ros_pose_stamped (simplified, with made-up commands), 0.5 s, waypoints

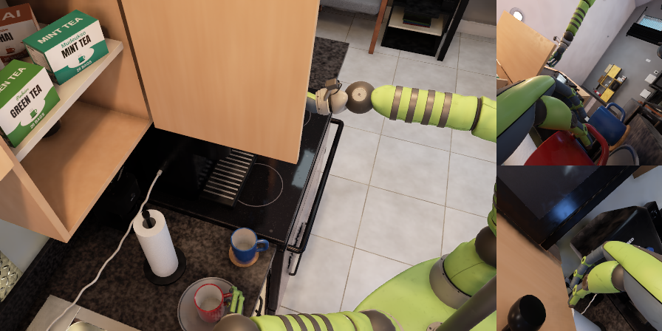R 565 255 562, 0 94 -34, 100 0 0, 13, tips 15 27 147, 23 55 144, 6 55 144. L 375 466 92, 79 -47 -39, -12 51 -85, 32, tips 15 -17 147, 24 -64 144, 6 -65 143. Camera -51 650 1308, 54 -31 -78, -51 -86 -1
right_pose: {position: {x: 0.5647, y: 0.2549, z: 0.5618}, orientation: {x: -0.579, y: -0.580, z: -0.405, w: 0.405}}
right_gripper: {position: 0.0127}
right_thumb: {thumb_x: 0.0151, thumb_y: 0.0272, thumb_z: 0.1466}
right_index: {index_x: 0.0234, index_y: 0.0547, index_z: 0.1437}
right_middle: {middle_x: 0.0060, middle_y: 0.0550, middle_z: 0.1436}
left_pose: {position: {x: 0.3750, y: 0.4659, z: 0.0915}, orientation: {x: -0.264, y: 0.791, z: -0.419, w: 0.359}}
left_gripper: {position: 0.0322}
left_thumb: {thumb_x: 0.0151, thumb_y: -0.0173, thumb_z: 0.1465}
left_index: {index_x: 0.0236, index_y: -0.0642, index_z: 0.1439}
left_middle: {middle_x: 0.0064, middle_y: -0.0648, middle_z: 0.1434}

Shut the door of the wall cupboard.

right_pose: {position: {x: 0.5045, y: 0.3628, z: 0.5583}, orientation: {x: -0.575, y: -0.581, z: -0.410, w: 0.404}}
right_gripper: {position: 0.0000}
right_thumb: {thumb_x: 0.0149, thumb_y: 0.0369, thumb_z: 0.1450}
right_index: {index_x: 0.0235, index_y: 0.0452, index_z: 0.1438}
right_middle: {middle_x: 0.0060, middle_y: 0.0455, middle_z: 0.1437}
left_pose: {position: {x: 0.3320, y: 0.4923, z: 0.1757}, orientation: {x: -0.311, y: 0.783, z: -0.398, w: 0.364}}
left_gripper: {position: 0.0240}
left_thumb: {thumb_x: 0.0151, thumb_y: -0.0223, thumb_z: 0.1465}
left_index: {index_x: 0.0226, index_y: -0.0592, index_z: 0.1439}
left_middle: {middle_x: 0.0064, middle_y: -0.0608, middle_z: 0.1434}
